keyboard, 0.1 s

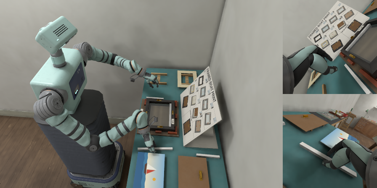R 32 1012 583, 40 92 -1, -2 0 -100, 12, tips 12 22 104, 13 57 105, 5 37 62. L 51 914 995, 33 94 -9, -91 34 25, 12, tips 12 -22 105, 13 -57 105, 6 -36 62. Base. Camera 1017, -3 70 71, 100 4 0

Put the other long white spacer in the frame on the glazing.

R> x4 thumb 0 4 0 index 1 -5 0 L> x1
